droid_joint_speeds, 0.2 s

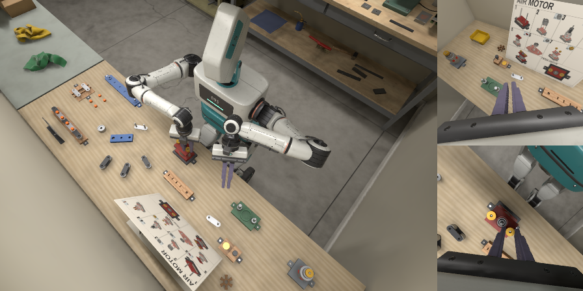R joints 100 12 -81 103 -78 98 -118, 357 11 107, 0 0 -100, -51 86 0, 25. L joints 140 54 -106 129 -86 101 102, 410 287 223, 47 33 -82, 57 -82 0, 9. Torso joints 288. Base. Camera 700 456 1151, -38 -29 -88, -65 76 3

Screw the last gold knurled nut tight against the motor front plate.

[0.01, 0.00, -0.01, 0.00, 0.01, -0.01, 0.26, 0.85, 0.00, 0.00, 0.00, 0.00, 0.00, 0.00, 0.00, 0.92, 0.000, 0.000, 0.000, 0.00]
